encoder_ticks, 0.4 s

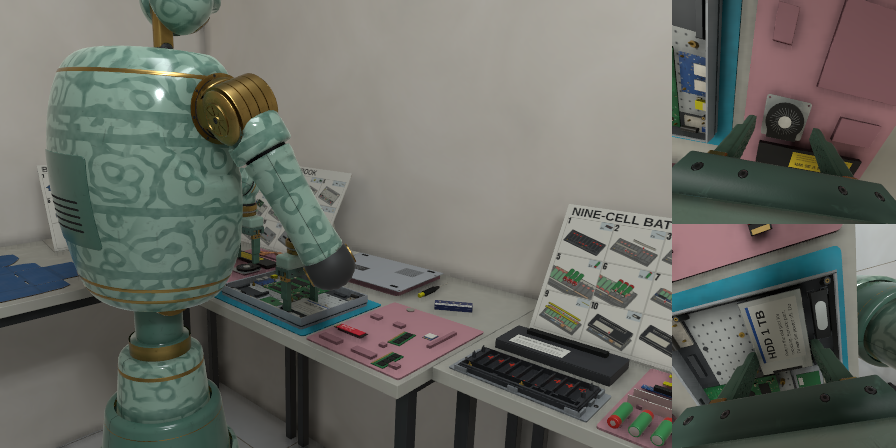R joints 23 25 -57 113 75 -127 18, 306 -105 28, 0 0 -100, -100 2 0, 72. L joints 65 48 -93 105 87 -85 87, 398 229 51, 1 0 -100, 0 100 0, 75. Torso joints 398. Base. Camera -538 -1046 506, 70 68 -22, 70 -71 1
2310,2328,1404,3335,2896,603,2251,72,2787,2596,984,3246,3040,1087,3037,75,398,0,0,2048

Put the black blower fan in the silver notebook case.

2329,2335,1406,3369,2959,546,2312,72,2767,2586,983,3221,3018,1108,3021,64,398,0,0,2048
